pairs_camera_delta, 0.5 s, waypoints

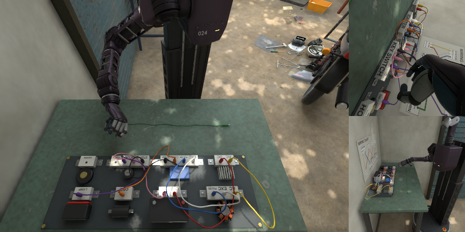R -226 73 609, -35 94 -6, 90 32 -30, 10, tips 15 24 91, 14 55 92, 5 37 62, -9 34 56, -18 33 50. Base. Camera 636, 0 -56 -83

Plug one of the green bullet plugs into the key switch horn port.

position x=-28 y=-34 z=+33 rotation rx=+5.2 ry=+23.3 rz=+28.3 grip=+1 thumb thumb_x=+0 thumb_y=+0 thumb_z=+0 index index_x=+0 index_y=+1 index_z=+0 middle middle_x=+0 middle_y=+0 middle_z=+0 ring ring_x=+0 ring_y=+0 ring_z=+0 little little_x=+0 little_y=+0 little_z=-1 | base forward=+0 left=+0 turn_left=+0.0
